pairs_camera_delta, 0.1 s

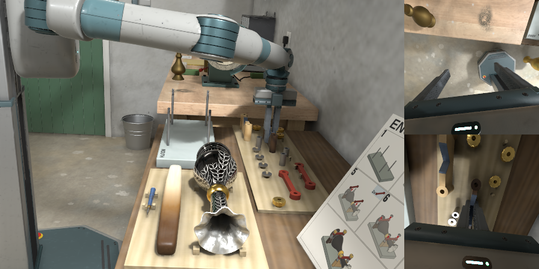R 220 14 1236, -5 94 33, 100 5 3, 10. L -248 -396 1586, -6 94 33, 27 33 -91, 128. Base. Camera 1237, 5 -94 -33

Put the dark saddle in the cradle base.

R: position x=+1 y=-10 z=-4 grip=-2 | L: position x=+0 y=+0 z=+0 | base forward=+0 left=+0 turn_left=+0.0
